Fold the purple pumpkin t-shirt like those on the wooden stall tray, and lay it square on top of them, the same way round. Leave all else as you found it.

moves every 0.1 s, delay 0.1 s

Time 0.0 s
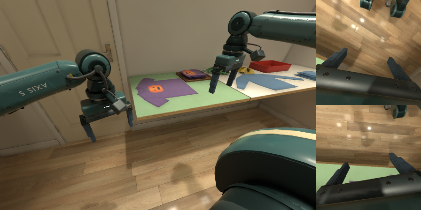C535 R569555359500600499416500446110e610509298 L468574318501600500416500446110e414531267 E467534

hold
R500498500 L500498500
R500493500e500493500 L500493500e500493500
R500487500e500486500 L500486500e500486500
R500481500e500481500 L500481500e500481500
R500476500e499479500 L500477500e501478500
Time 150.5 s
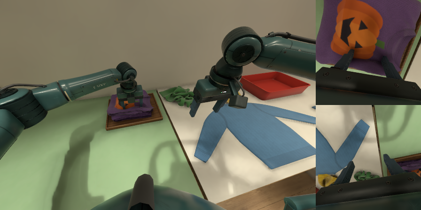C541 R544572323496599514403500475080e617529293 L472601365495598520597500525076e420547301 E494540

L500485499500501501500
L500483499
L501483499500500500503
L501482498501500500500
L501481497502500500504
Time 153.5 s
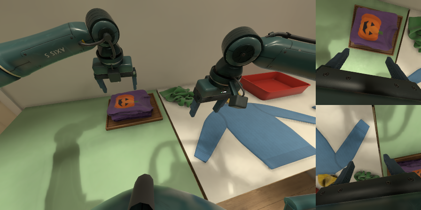C541 R544572323496599514403500475080e617529293 L466562343492595529598501522103e405530293 E494540

L482501472496503499500e477498483
L482501472496502499500e476490479
L481501471496502500500
L481501471496503500503
L482501472496503500500
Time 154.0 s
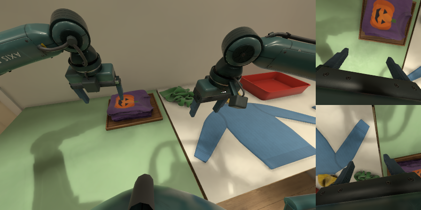C541 R544572323496599514403500475080e617529293 L457563329494597524598502517104e394528284 E494540

L482502472496502500500
L482502472496502500500
L481501472496503500500
L482501472496503500500
L483501473496502499503
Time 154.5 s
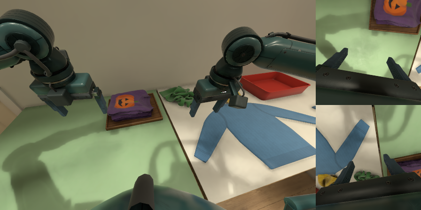C541 R544572323496599514403500475080e617529293 L446564312495598518599503511107e382530270 E494540

L486501478497502499500
L489501484498502500500
L494501491
hold
hold
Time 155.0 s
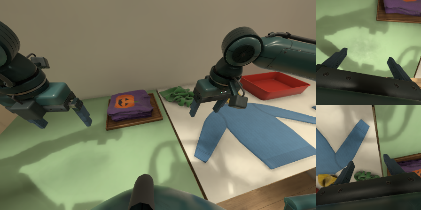C541 R544572323496599514403500475080e617529293 L440564303497599514600502508110e378532263 E494540

hold
hold
hold
hold
hold
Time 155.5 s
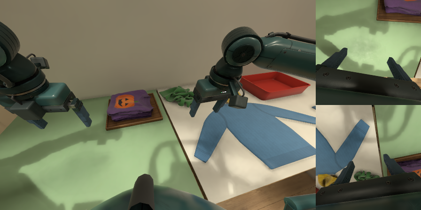C541 R544572323496599514403500475080e617529293 L440564303496599514600502508110e378532263 E494540

hold
hold
hold
hold
hold
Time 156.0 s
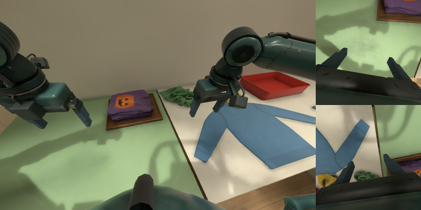C541 R544572323496599514403500475080e617529293 L440564303496599514600502508110e378532263 E494540

done
